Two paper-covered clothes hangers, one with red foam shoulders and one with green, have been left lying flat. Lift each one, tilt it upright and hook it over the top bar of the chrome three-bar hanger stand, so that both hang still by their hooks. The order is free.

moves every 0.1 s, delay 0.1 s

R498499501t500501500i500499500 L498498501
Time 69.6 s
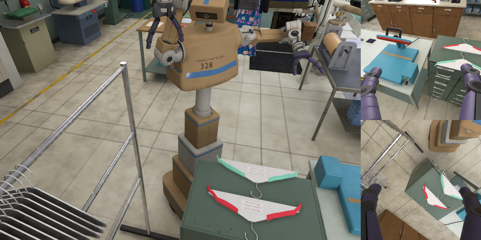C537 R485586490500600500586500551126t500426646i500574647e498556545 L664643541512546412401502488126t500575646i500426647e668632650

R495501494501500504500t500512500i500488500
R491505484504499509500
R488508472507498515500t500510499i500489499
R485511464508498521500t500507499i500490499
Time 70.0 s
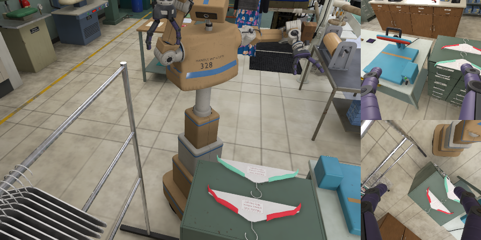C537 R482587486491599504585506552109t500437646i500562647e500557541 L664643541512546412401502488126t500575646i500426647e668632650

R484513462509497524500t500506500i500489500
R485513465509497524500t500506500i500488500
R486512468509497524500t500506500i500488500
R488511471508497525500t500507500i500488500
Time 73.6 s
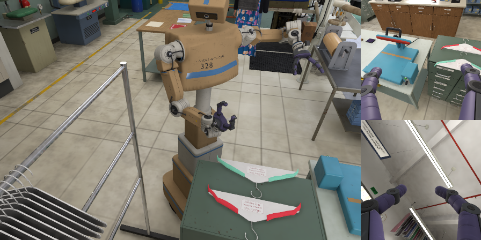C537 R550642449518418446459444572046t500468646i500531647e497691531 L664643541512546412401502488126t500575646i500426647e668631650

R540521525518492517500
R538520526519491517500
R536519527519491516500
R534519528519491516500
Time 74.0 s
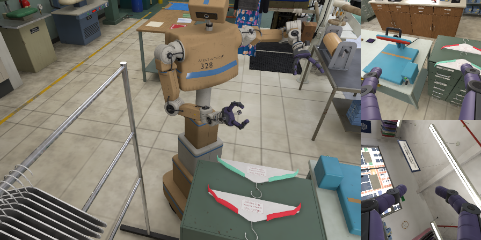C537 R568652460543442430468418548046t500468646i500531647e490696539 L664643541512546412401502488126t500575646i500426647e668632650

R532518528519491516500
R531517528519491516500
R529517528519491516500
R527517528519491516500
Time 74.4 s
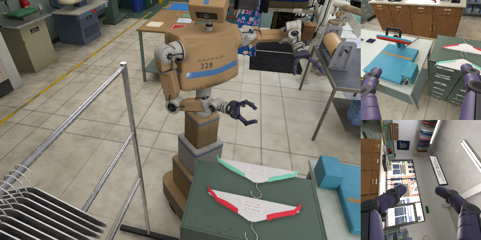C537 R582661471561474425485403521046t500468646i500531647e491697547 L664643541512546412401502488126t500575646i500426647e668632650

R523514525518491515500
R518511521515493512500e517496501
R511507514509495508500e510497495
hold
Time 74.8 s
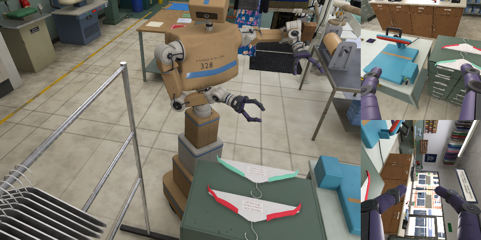C537 R592668481572504430503400497046t500468646i500531647e497696550 L664643541512546412401502488126t500575646i500426647e668632650

hold
hold
hold
hold
R498498501
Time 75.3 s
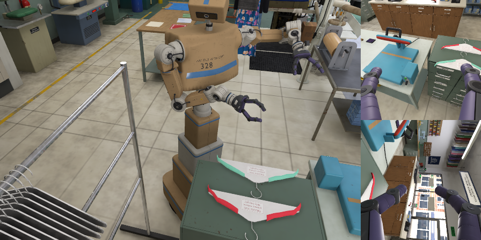C537 R593669482572507431505400496046t500468646i500531647e498695550 L664643541512546412401502488126t500575646i500426647e668632650

R497497501
hold
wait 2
R498500501 L498499500
R498503501e502504499 L498502500e500505499
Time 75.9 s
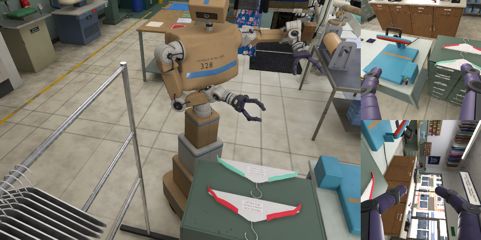C537 R593668482572507431505400496046t500468646i500531647e498695550 L664643541512546412401502488126t500575646i500426647e668632650

R498508500e502509499 L498507501e500510499
R498512500e502514499 L498512501e500515500
R498516500e502517499 L498516500e500519500
R498521501e501520499 L498520500e500521501
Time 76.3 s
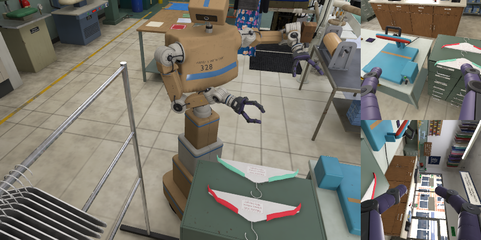C537 R593672482572507431505400496046t500468646i500531647e498699550 L664647541512546412401502488126t500575646i500426647e668635650

R498525501e499522499 L498524501e499522503
R498524501e500522500 L498525501e499523503
R498523500e501522500 L498523501e499523501
R498521500e502521499 L498521501e500523500
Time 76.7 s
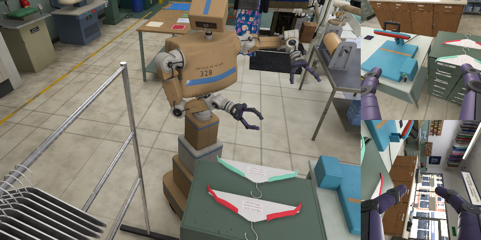C537 R593682482572507431505400496046t500468646i500531647e497708550 L664657541512546412401502488126t500575646i500426647e668644651

R499521500e502521499 L498520500e500523499
R499520501e502520499 L498519500e500522499
R498519501e502521499 L498519500e500522499
R498519501e502521499 L498519501e500521500
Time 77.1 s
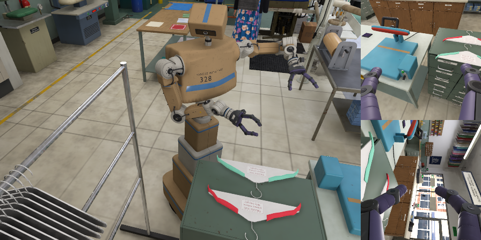C537 R593692482572507431505400496046t500468646i500531647e497718550 L664667541512546412401502488126t500575646i500426647e668654651

R498521500e502521499 L498521501e500522500
R498520500e502521499 L498520501e500522499
R498520500e502521499 L498519500e500522499
R498521500e502521500 L498520500e500522499
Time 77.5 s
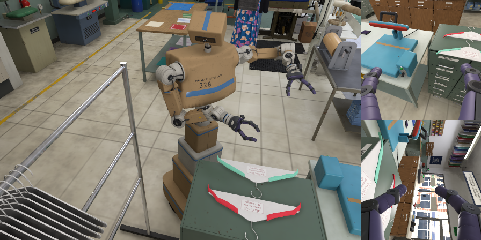C537 R593701482572507431505400496046t500468646i500531647e497727550 L664676541512546412401502488126t500575646i500426647e668663651

R499521501e501521500 L498521500e500522500
R499519501e502520499 L498519501e500522499
R498519500e502520499 L498519501e500522499
R498519500e502520499 L498518500e500521500
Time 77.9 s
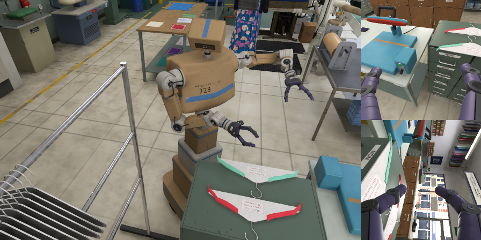C537 R593711482572507431505400496046t500468646i500531647e497736550 L664685541512546412401502488126t500575646i500426647e668672651

R498519501e502520499 L498518500e500520499
R498519501e502521499 L498519500e500521500
R499520500e502521499 L498520501e500521500
R499520500e502521500 L498520501e500522500
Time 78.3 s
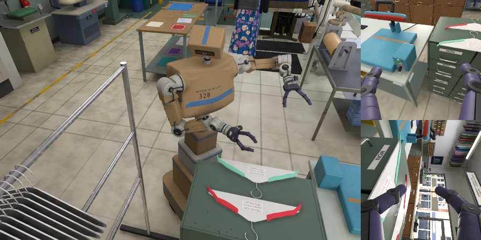C537 R592719482572507431505400496046t500468646i500531647e497745550 L664694541512546412401502488126t500575646i500426647e668681651

R498519500e502521500 L498519500e500522499
R498518501e503521499 L499517500e501521498
R499516501e505521499 L498515500e501523496
R499512500e505517499 L498511501e501519496
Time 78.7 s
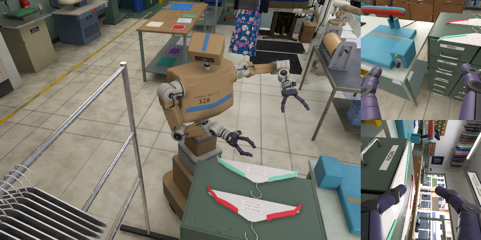C537 R592728482572507431505400496046t500468646i500531647e498755550 L664703541512546412401502488126t500575646i500426647e668690651

R499505500e503509499 L498505501e501511498
hold
hold
hold
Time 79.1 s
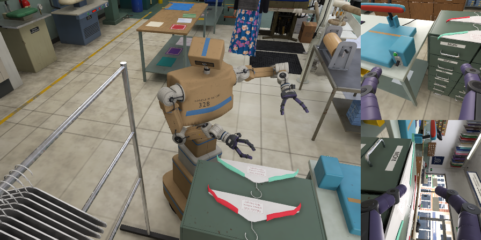C537 R593732482572506431505400496046t500468646i500531647e499759550 L664706541512546412401502488126t500575646i500426647e668695650

hold
L499499500
R499504500t500504500i500495500
R501519497498502498500
R503532492497503496500t500505500i500495500
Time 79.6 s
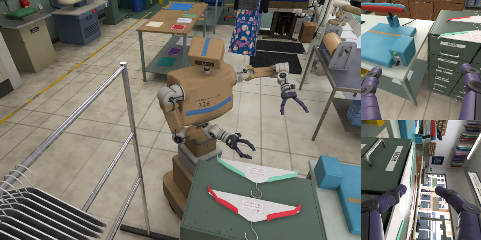C537 R593732482572507431505400496045t500469646i500531647e498759550 L664706541512546412401502488126t500575646i500426647e668695650

R505528484497502496500t500504500i500495500
R505516478498501498500t500504500i500495500
R504506479t500504500i500495500
R502501484t500504500i500495500
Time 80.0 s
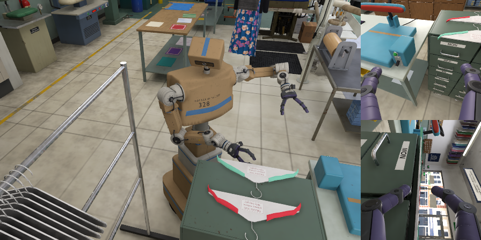C537 R595743476570501429500400500032t500475646i500524647e497760547 L664706541512546412401502488126t500575646i500426647e668695650

R500499492t500504500i500495500
Rt500504500i500495500
Rt500504500i500495500
Rt500504500i500495500
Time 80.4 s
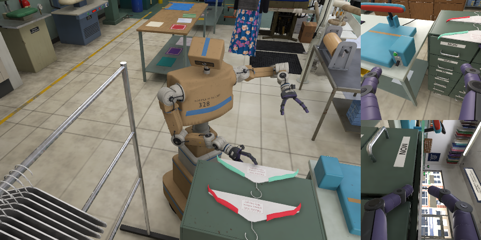C537 R596744471570501429501400500022t500480646i500518647e497759544 L664706541512546412401502488126t500575646i500426647e668695650

Rt500504500i500495500
Rt500504500i500495500
R498498500500500499500t500505500i500495500
Rt500505500i500495500
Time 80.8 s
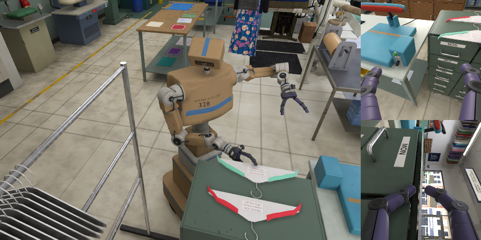C537 R596744471570501429501400499012t500484646i500513647e497759544 L664707541512546412401502488126t500575646i500426647e668695650

Rt500505500i500495500
Rt500505500i500495500
Rt500505500i500495500
Rt500501500i500497499
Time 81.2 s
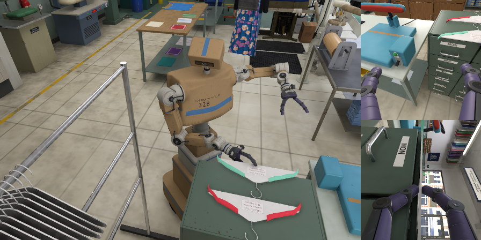C537 R596744471570500429500400499001t500490646i500508647e497759544 L664706541512546412401502488126t500575646i500426647e668695650

Rt500513493i500479488
R499497500t500524485i500465475
R499491500t500530480i500458466
R498483499i500459467
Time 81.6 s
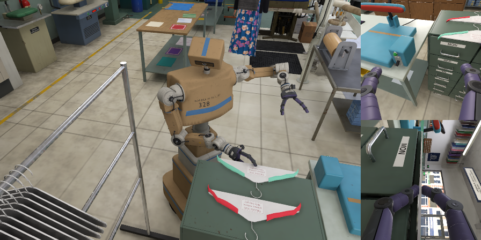C537 R596743471570500429500400499000t500492645i500506646e497759544 L664707541512546412401502488126t500575646i500426647e668695650

R498473497
R498470496
R498480497
R498491499
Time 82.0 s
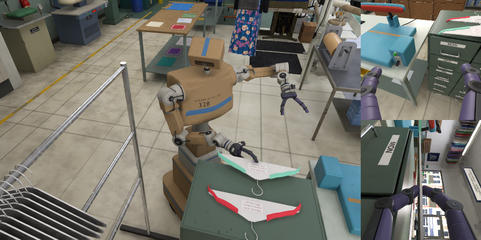C537 R596734470570500429500400499000t500493645i500506646e500758542 L664707541512546412401502488126t500575646i500426647e668695650

hold
hold
R489490496496503500500
R479481490492506500500
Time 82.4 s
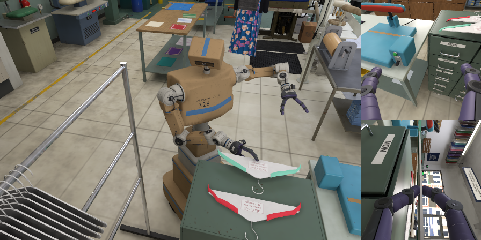C537 R596732470570500429500400499000t500493645i500506646e500758541 L664707541512546412401502488126t500575646i500426647e668695650

R471474486488508500500
R466469483486511500500
R463469482485512501500
R463471481486513501500
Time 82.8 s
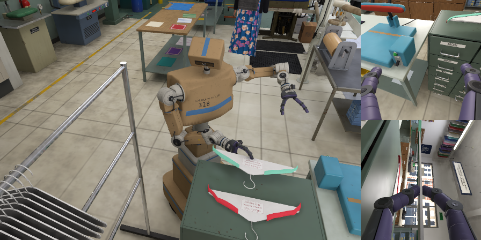C537 R585722464562489422501401515000t500493645i500506646e497758540 L664706541512546412401502488126t500575646i500426647e668695650

R463474481486514502500
R464476483487515503500
R464478484488515503500
R465480485489515503500
